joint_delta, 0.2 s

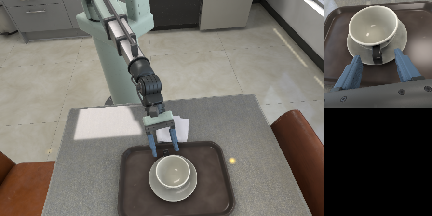R joints -65 86 108 108 -11 -35 -166, 446 788 57, 43 65 -63, 84 -55 0, 63. Camera 713 1043 706, -47 -45 -76, -66 75 -4

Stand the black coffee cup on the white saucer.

R497516488488500484500531
